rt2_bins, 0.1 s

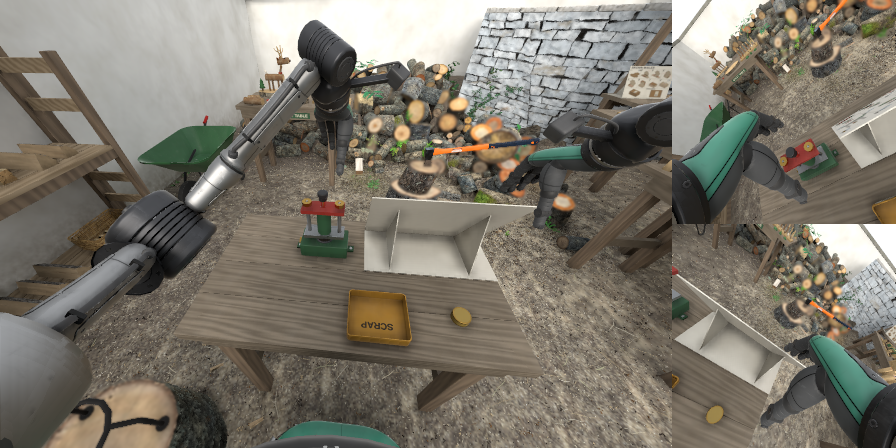R 488 -323 346, 0 0 -100, 100 0 0, 96, tips 15 -12 123, 21 106 124, 4 106 125, -13 107 122, -28 104 102. L 580 39 382, 0 0 -100, -100 0 0, 96, tips 15 12 123, 21 -106 124, 4 -106 125, -13 -107 122, -28 -104 102. Base. Head 5 40. Camera 102 8 610, 74 7 -67, 9 -100 0

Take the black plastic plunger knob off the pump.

0 128 128 128 128 128 128 0 128 128 128 128 128 128 128 128 128 128 128 128 128 128 128 128 128 128 128 128 128 0 128 128 128 128 128 128 128 128 128 128 128 128 128 128 128 132 144 128 128 128
